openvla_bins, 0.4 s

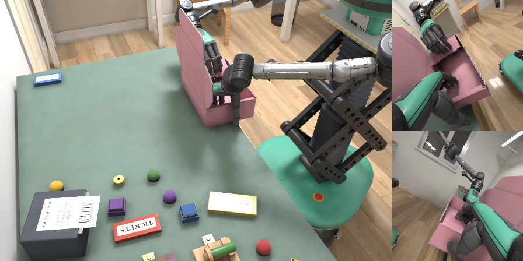R 60 -205 1143, 30 90 33, 28 24 -93, 58, tips 14 7 124, 21 79 125, 4 82 125, -12 81 121, -28 81 109. L 93 -53 1032, 8 77 63, 43 55 -72, 85, tips 15 3 124, 21 -96 125, 4 -99 125, -13 -97 122, -27 -97 106. Base. Camera 1482, 0 -74 -68

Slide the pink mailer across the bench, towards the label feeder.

127 130 132 148 128 121 117 128 134 128 128 125 128 128 127 128 128 124 128 128 124 128 128 128 128 128 128 128 235 128 128 128 128 128 128 128 130 128 128 128 128 128 128 128 128 128 128
